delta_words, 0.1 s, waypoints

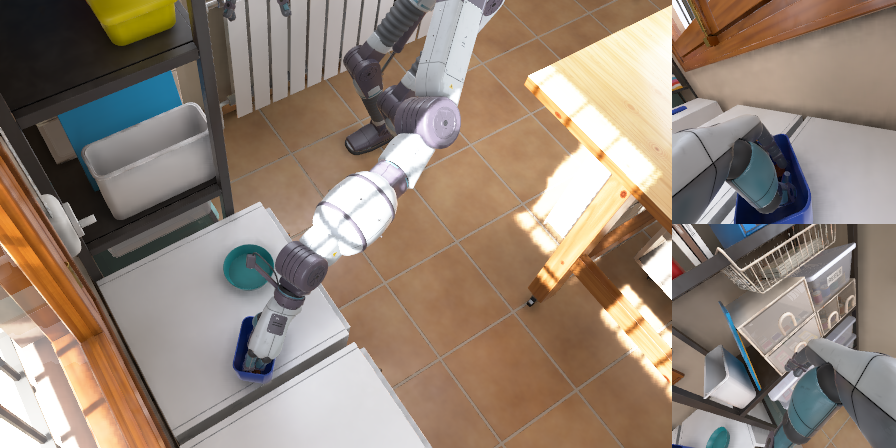R -116 1087 1194, 0 59 -81, -94 29 20, 119, tips 21 -14 152, 30 130 154, 6 130 155. L -100 1407 482, -32 95 -4, 12 8 99, 15, tips 22 -34 153, 23 -83 155, 9 -55 84. Camera 1445, 5 86 50, 100 -6 0

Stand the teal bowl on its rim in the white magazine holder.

L up 4 open 1t500501500i500501500m500500504
